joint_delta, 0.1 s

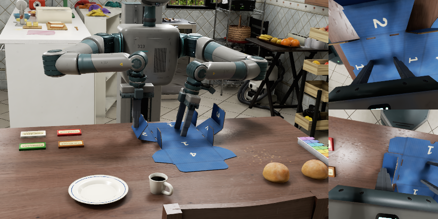R joints 89 38 -83 106 91 -97 69, 582 -181 55, 0 0 -100, 2 100 0, 0. L joints 85 25 -85 102 89 -82 -14, 578 14 17, 0 -21 -98, 100 -2 0, 76. Torso joints 515. Base. Camera 2174 -563 672, -90 28 -32, 28 96 5

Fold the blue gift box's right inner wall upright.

R516478506489516488513500 L488500493499488511497500 T499
